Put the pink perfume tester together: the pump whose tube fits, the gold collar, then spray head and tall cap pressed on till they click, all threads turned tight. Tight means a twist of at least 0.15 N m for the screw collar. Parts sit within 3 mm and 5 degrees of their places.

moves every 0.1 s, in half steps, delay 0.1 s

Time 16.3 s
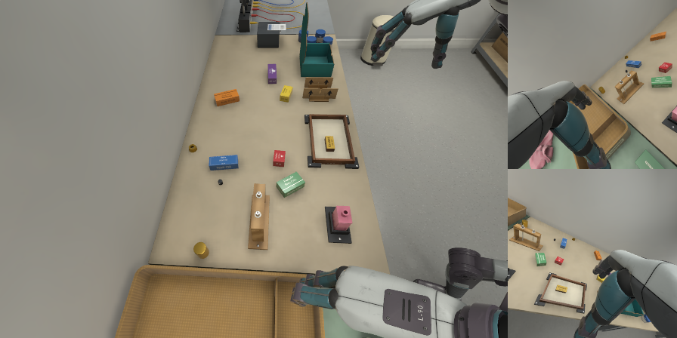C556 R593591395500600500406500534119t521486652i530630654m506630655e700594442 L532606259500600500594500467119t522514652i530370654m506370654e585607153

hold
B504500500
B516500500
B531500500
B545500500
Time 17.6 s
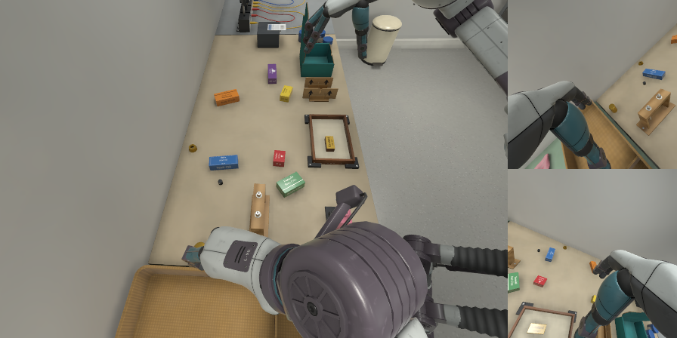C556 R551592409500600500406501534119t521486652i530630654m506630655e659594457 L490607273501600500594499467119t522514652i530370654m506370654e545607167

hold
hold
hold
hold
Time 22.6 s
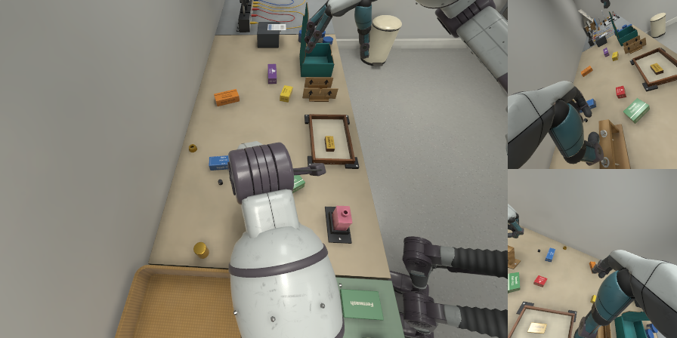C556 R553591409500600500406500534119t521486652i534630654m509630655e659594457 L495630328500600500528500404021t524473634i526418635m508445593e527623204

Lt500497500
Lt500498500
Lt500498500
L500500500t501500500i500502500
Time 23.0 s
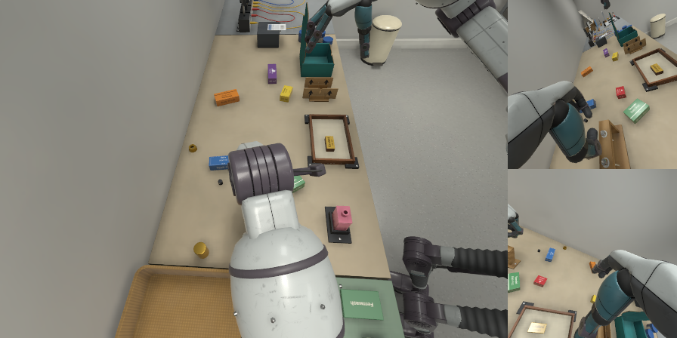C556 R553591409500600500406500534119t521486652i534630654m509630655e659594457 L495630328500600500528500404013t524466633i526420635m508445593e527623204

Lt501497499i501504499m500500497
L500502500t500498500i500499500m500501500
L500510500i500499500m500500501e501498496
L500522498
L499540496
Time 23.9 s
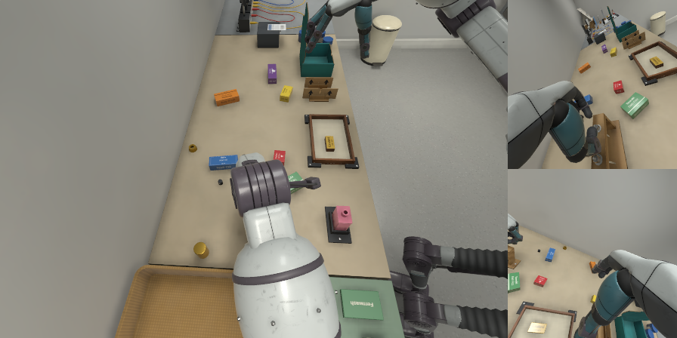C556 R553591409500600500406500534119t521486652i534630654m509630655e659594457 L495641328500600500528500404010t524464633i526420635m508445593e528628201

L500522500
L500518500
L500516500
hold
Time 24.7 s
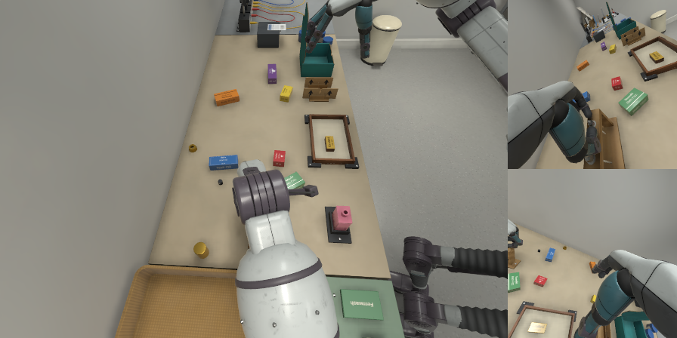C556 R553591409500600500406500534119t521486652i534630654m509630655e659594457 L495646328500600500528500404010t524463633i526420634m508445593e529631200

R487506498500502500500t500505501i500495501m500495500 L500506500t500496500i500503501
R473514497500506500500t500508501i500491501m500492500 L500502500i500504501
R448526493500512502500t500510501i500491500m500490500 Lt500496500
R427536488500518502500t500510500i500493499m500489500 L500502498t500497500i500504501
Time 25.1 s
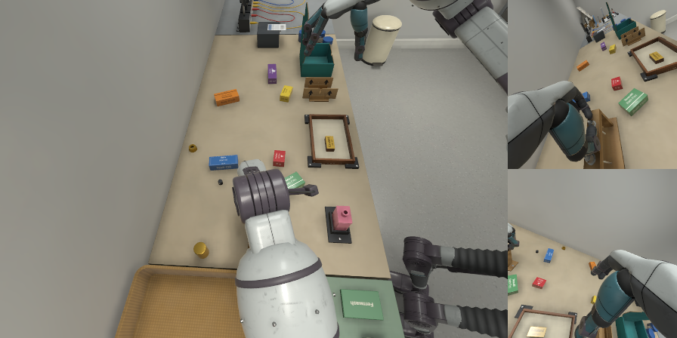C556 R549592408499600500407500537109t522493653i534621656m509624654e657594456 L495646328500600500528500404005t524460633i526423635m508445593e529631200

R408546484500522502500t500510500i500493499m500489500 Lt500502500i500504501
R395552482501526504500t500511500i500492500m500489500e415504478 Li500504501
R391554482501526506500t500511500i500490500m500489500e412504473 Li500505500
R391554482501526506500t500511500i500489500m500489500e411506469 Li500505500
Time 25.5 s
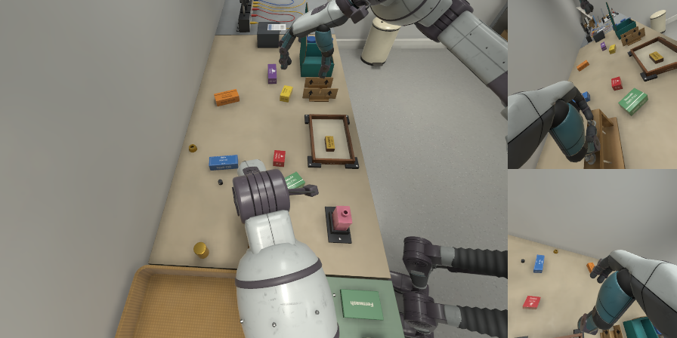C556 R529602405498600500415498552084t522506653i534611655m509610654e641595453 L495645328500600500528500404004t524461633i527428635m508445593e529631200

R391556482501528506500t500511500i500489500m500489500 Li500504500
R389554483501528506500t500510500i500489500m500489500 Lt501498500i500500501
R389554481499526506500t500510500i500489500m500489500 Lt501496499i501501499m500500498
R391556480499526506500t500509500i500489500m500494500 Lt501494498i501503498m500501496
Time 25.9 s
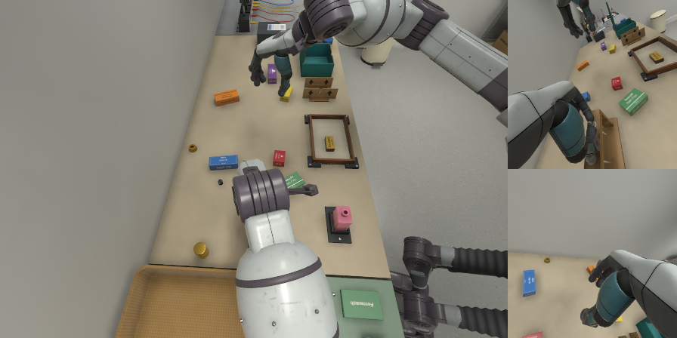C556 R505613402495600500427497568057t522519653i534597655m509596655e621597445 L495645328500600500528500404003t524461633i527431635m508445593e529630200

R391554482501528506500t500508500i500495500m500495500 Lt501494498i501505498
R391554482501528506500t500502500i500496500m500496500 Lm500500496
R389554483499526506500t500503500i500498500 Lt500494498m500500496
R389554483499526506500t500501500i500497500m500499500 Lm500500496
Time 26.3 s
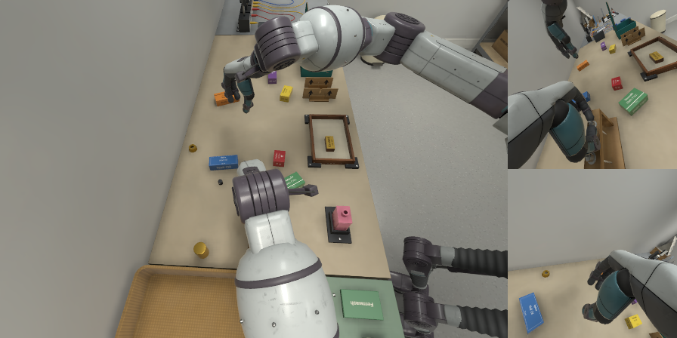C556 R482625398492600500442496582042t522526653i534589655m509589655e601600433 L495645327500600500528500404002t524460633i528430635m509446588e529630200

R391554482499526506500t499500500i500499500m500499500 Lm500500496
R391556480499526506500t500501500 L500500500
R391556482499528506500 L500490500t501494498m500500496e498486500
R396558484501528506500 L500472500
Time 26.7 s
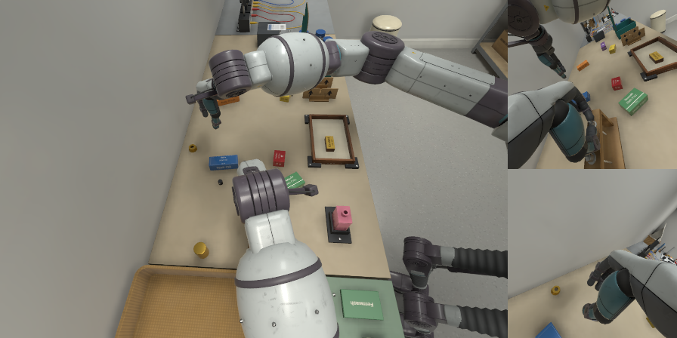C556 R458637395490599499459497591040t521527653i534588655m509588654e583604415 L495645328500600500528500404002t524460633i528430636m509446584e529630200

R412560485501524506500 L500448500i501506497m500500496
R435560487501518506500 L502432500t500496498i500504497m500499497
R462550494501512506500 L500422500t500498499i500503498m500499499
R484536501501508504500 L506420499m500499502
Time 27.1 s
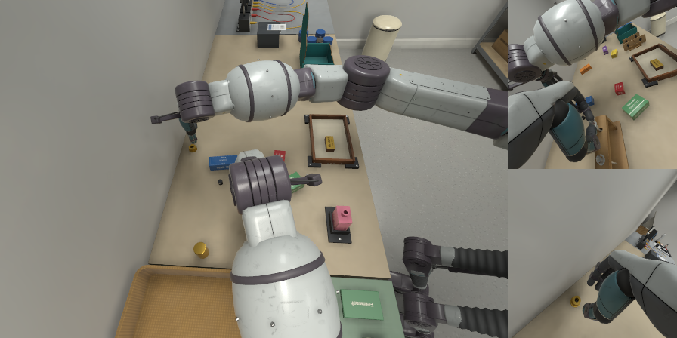C556 R441649392488599500475497597039t521528653i534588655m509587654e568607392 L495634327500600500528500404002t524460633i527430636m509445579e528625202

R496518503501504504500 L526418498m500500503e493454505
L551420491m500500503
L584440483498502500500
L612466479
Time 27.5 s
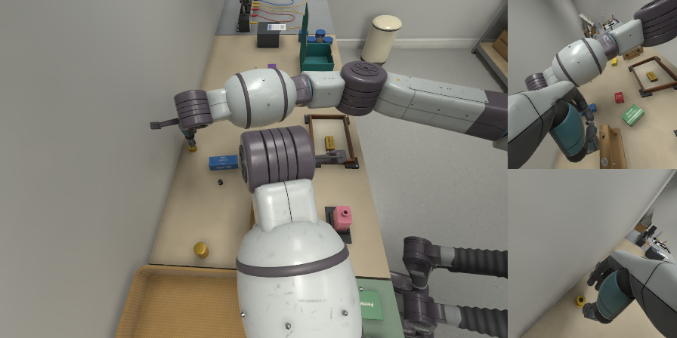C556 R440653392486599501477496597039t521528653i534588655m509587654e567609389 L503617326500600500528500404002t524460633i527430636m509445582e526616203

L622482477t501496499i501504498
L624486476m500500499e509486472
L624486476500502498500t501495498i501505497m500500498e509478472
L624488476t500495498m500499497
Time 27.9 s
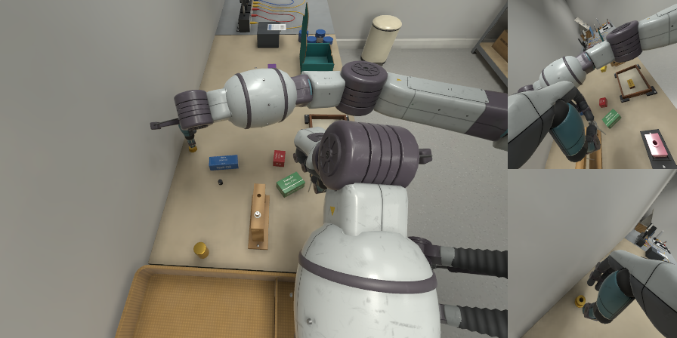C556 R440653392486599501477496597039t521528653i534588655m509587654e567609389 L529612321499600500527500404002t524460634i527430636m509445582e528613197

L614500480t500494498i501506497
L595516484m500500498
L559528490m500500499
L525530494
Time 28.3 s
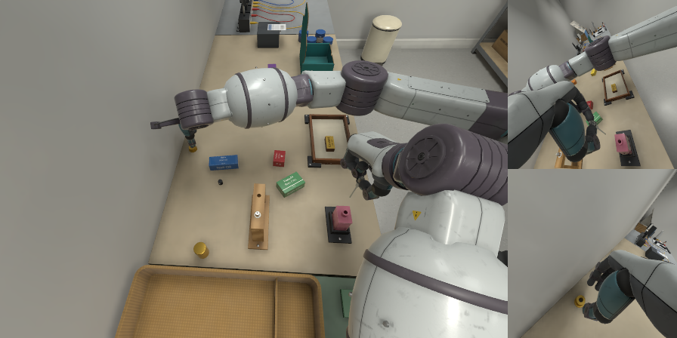C556 R440653392486599501477496597039t521528653i534588655m509587654e567609389 L551613317499600500526500404002t524460634i527430636m509444579e529610194

L506520499
Lt501496498i501505497
Lt500498499i500503498m500500501
L500500500m500501503
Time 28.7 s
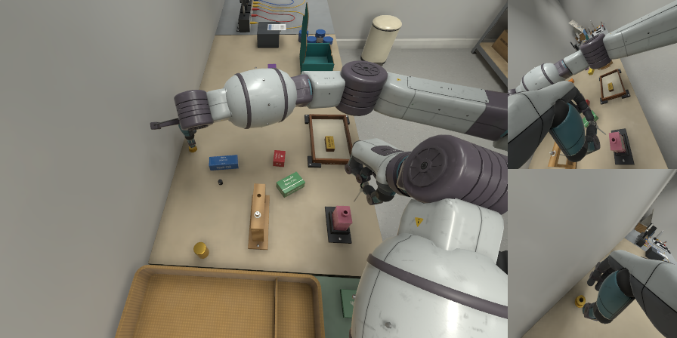C556 R440653392486599501477496597039t521528653i534588655m509587654e567609389 L553617317500600499526500404002t524460634i527430636m509444579e530613193

hold
Lm500501503
hold
hold
R494514503 L498514500
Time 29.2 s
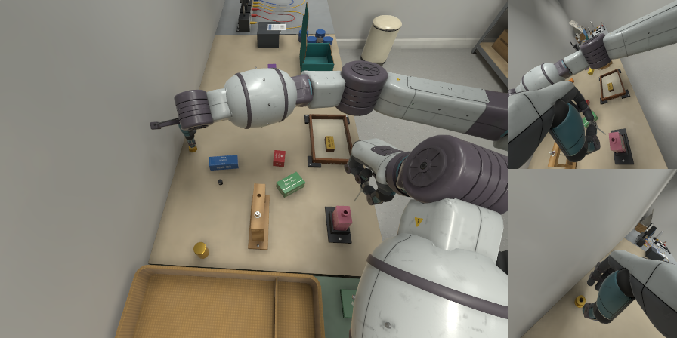C556 R440653392486599501477496597039t521528653i534588655m509587654e567609389 L553617317500600499526499403002t524460634i527430636m509446583e530613193

R491530506 L498530500
R487552506 L496552501502500498500
R485562505 L494564501
R490556502 L494560499e512530476
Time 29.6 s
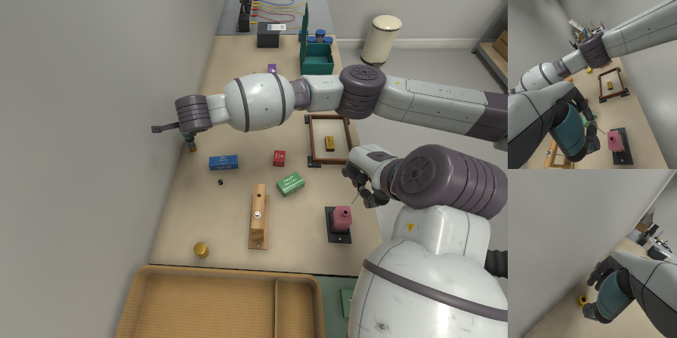C556 R439659393486599501477496597039t521528653i534588655m509587654e566612387 L552623317501600500526500403002t524460634i527430636m509446583e531617192

R498540500 L498546498e509520484
R502524502 L502530500t500497499m500500501
R502518502 L502520500
R500518502 L500510500
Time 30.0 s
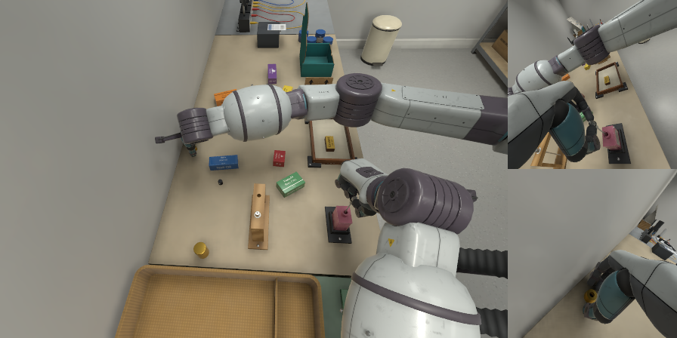C556 R437667393486599501477496597039t522528653i534588655m509587654e565616385 L552633317501600500526500403002t524460634i527430636m509446583e533622189

L498506500
hold
Rt498499500
Rm501501500
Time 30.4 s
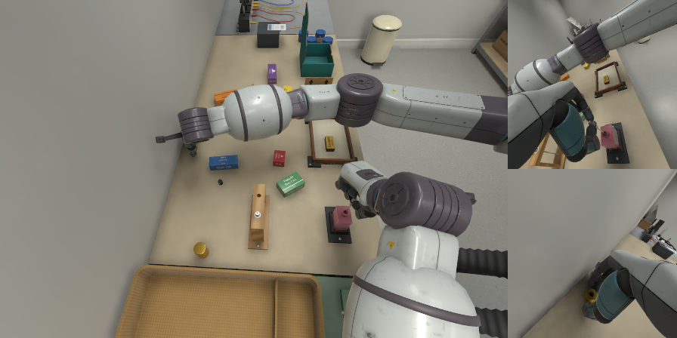C556 R437667393486599500477497597038t522529653i534588655m509587654e565616385 L552635317501600500526500404002t524460634i527430636m509446584e533623188

Rt498499500
L494502503
Rt498498501
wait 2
R498510500t499502500i500496500m500497500 L496514501
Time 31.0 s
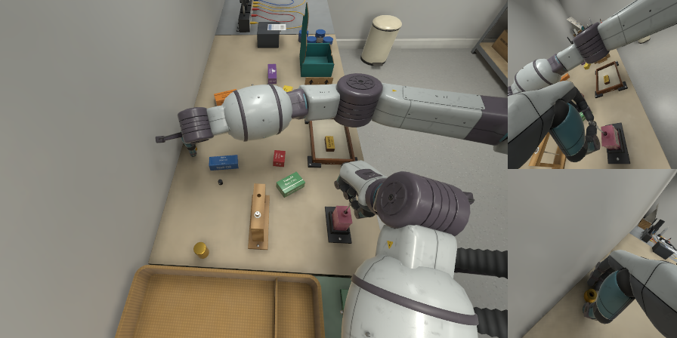C556 R437667393486599500477497597039t522529653i534588655m510588654e565616385 L552635317501600500526500404002t524460634i527430636m509446584e533623188

R498504500t499505500i500494500m500495500 L496530501
Ri500494500 L498550500
R500504500t500505500i500494500m500495500 L500560500
Rt500505500i500494500m500495500 L500556500
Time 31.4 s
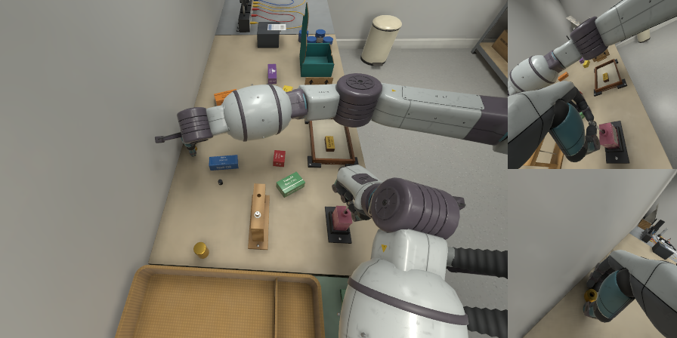C556 R437667393486599500477497597032t521531653i534582655m509584654e565616385 L551641317501600500526500404002t524460634i527430636m509446584e534627187

Rt500505500i500494500m500495500 L500544500
Rt500505500i500494500m500495500 L500532502
Rt500506500i500494500m500495500 L500524502
Rt500506500i500494500m500495500
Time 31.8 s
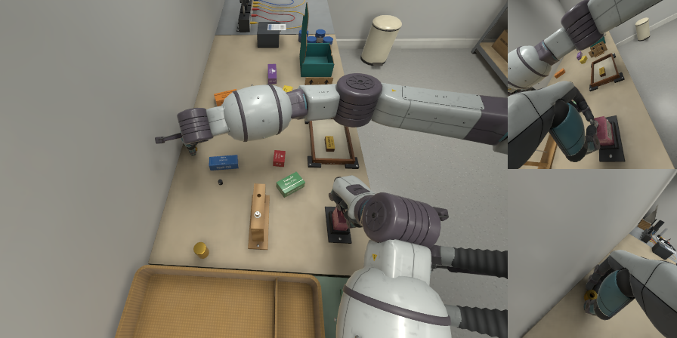C556 R437667393486599501477496597021t521536654i534575655m509578654e565616385 L551651317501600500526500404001t524460633i527430635m509446584e536632185

Rt500503499i500498499m499499500 L500506500
Rt500506498i499497499m499498499 Lt501497499i501504499
Rt501510497i499496498m499497498 Lt501496499m500499499
Rt501511497m500496498 Lt501495499i501505499m500499497
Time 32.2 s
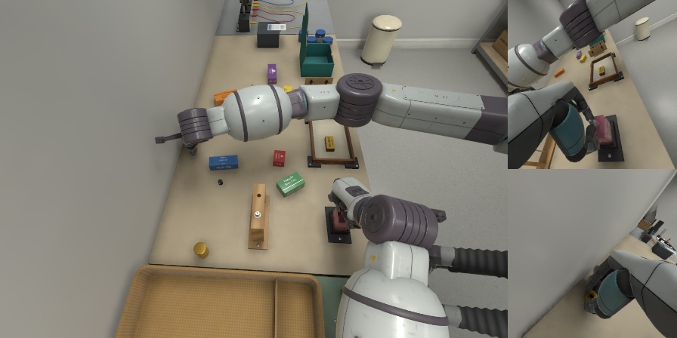C556 R437667393486599501477496597018t521536654i534573655m509576655e565616385 L551652317501600500526500404001t523460633i527430635m509446584e536633185

Rt501512497i499494498m500495498 Li501505498
Rt501511497 Lt501494498m500500497
Lm500500498
hold
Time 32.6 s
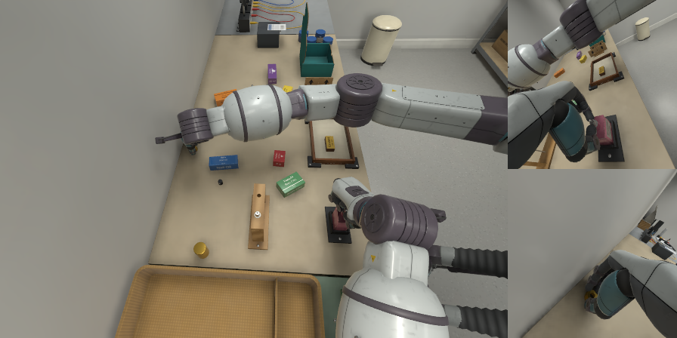C556 R437667393486599501477496597016t522538653i534573655m509576654e565616385 L551652317501600500526500404002t524460633i528430635m509445580e536633185

R500500502 Lm500500499
R506490501
R512474500
R524448498
R533426494500496498500
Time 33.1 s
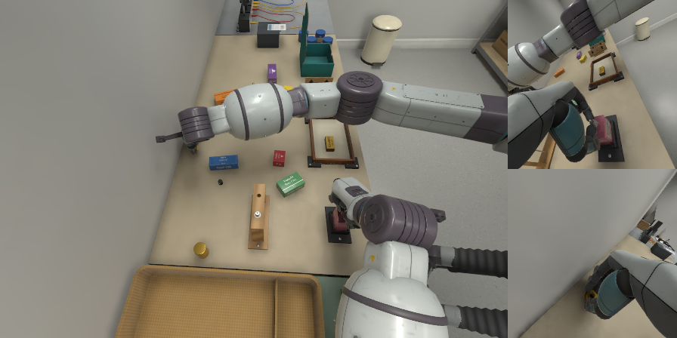C556 R439665393486599501477496597016t522538653i534573655m509576654e566615387 L551652317501600500526500404002t524460633i528430635m509445579e536633185

R538408487500492498500
R541398479500488498500e522458545
R547394469501482496500e528462546
R556400462503474493500e533460549
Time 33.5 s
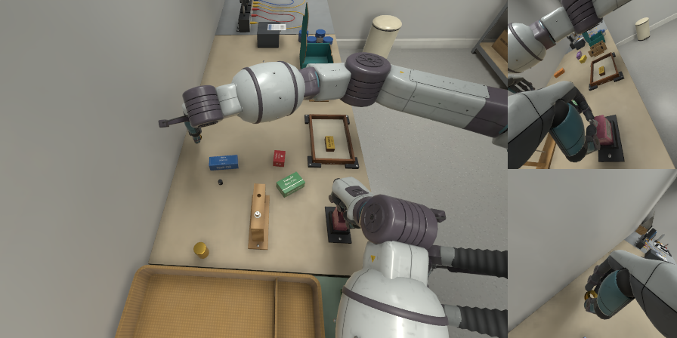C556 R447646390486599501472495596016t522538653i534572655m509576654e571607398 L551652317501600500526500404002t524460633i528430635m509445579e536633185

R572420449503462491500
R587444438503452491500
R598468430502444489500
R601484428502440489500
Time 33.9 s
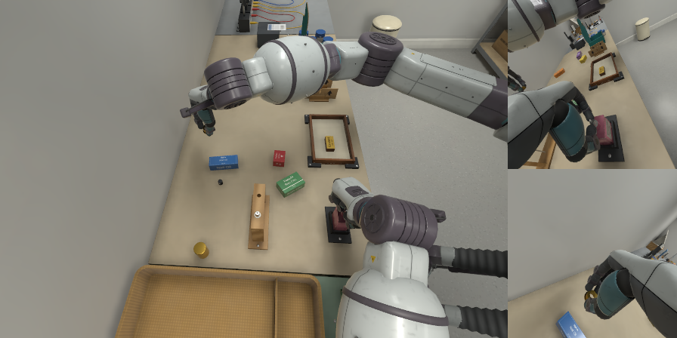C556 R462629379489599501448493585016t522538653i534572655m509576654e580601411 L551652317501600500526500404002t524460633i528430635m509445579e537633185

R601494428502438489500
R599498428500440488500
R590502436498444488500
R574504447498452490500
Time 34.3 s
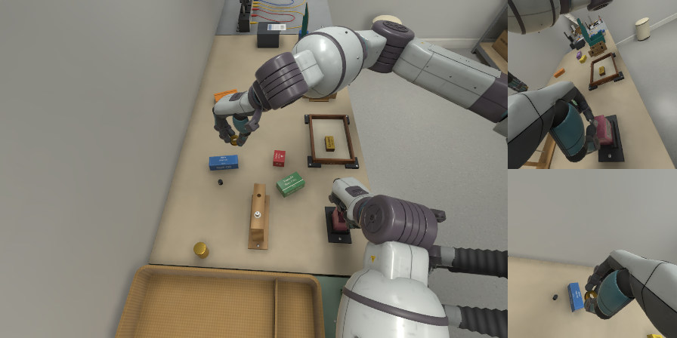C556 R484627364495600501416495554016t522538653i534572655m509576654e592601424 L551652317501600500526500404002t524460633i528431635m509445579e537633184

R549512465499466492500
R525516479497478494500
R509514492
hold
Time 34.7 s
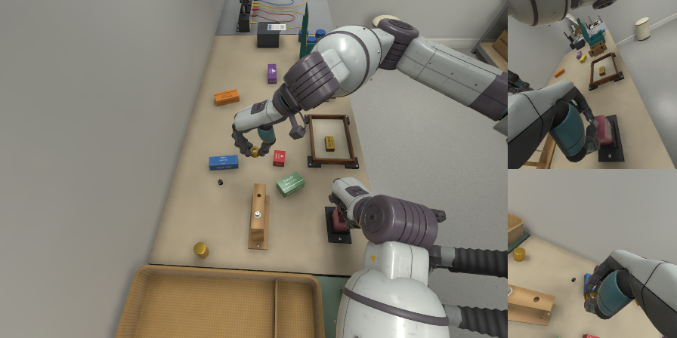C556 R495629355500600501405499530016t522538653i534572655m509576654e597603429 L551652317501600500526500404002t524460633i528430635m509445579e537633185

hold
hold
Rt500510498 L500504500t500497499i500503499
L500502500t500501500i500501500
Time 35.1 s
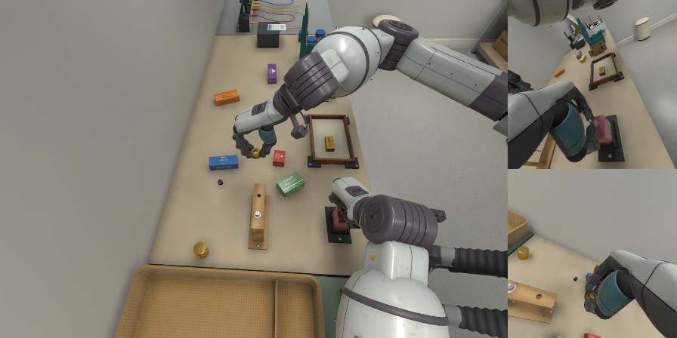C556 R496629355500600500404500529016t522538653i534572655m509576654e597603429 L551652317501600500526500404002t524460633i528430635m509445579e537633185

Li500499500
Lt500501500
L500500500t500501500i500498500
L500498500t500502500i500498500
